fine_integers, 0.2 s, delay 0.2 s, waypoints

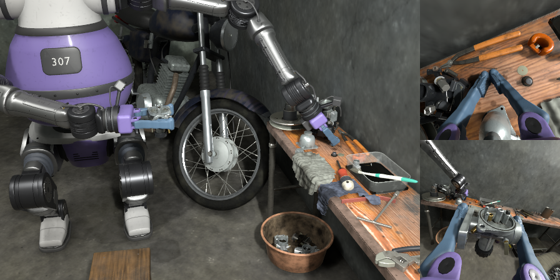R 505 283 210, 10 100 0, 100 -10 1, 84. L 361 809 21, 9 61 -79, 99 -14 0, 0. Camera 1535 204 615, -89 16 -42, 19 98 -3
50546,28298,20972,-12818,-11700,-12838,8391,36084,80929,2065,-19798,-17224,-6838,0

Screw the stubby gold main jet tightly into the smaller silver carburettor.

50548,28322,20942,-12827,-11737,-12825,7512,36553,80893,1854,-19826,-17218,-6802,8
